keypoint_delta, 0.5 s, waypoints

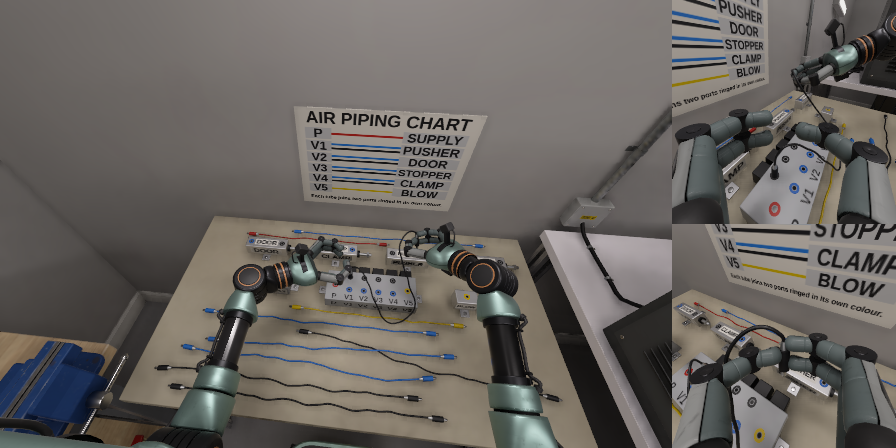R 206 595 476, -40 44 80, 89 0 45, 3, tips 0 -11 127, 12 9 130, -12 11 130. L 25 592 417, 91 11 41, 41 0 -91, 22, tips 0 20 129, 12 -19 131, -12 -19 131. Base. Camera 763, 0 75 66, 100 0 0

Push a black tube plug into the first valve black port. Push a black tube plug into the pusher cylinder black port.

R460591544503445525496444520t500513491i500487493m500486492 L500499500502504496498504504t500500500i500500500m500500500 B500500500
